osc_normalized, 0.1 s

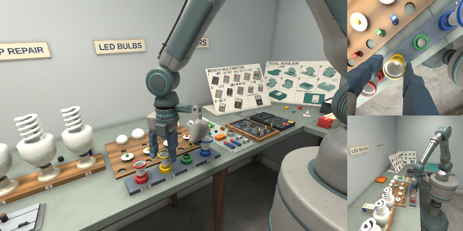R 365 307 60, -2 -1 -100, -82 -58 2, 52. Base. Camera -42 502 385, 82 -43 -37, -48 -87 -6

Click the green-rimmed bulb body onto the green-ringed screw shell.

[0.001, 0.001, 0.012, 0.000, 0.000, 0.000, -0.29, 0.000, 0.000, 0.000]
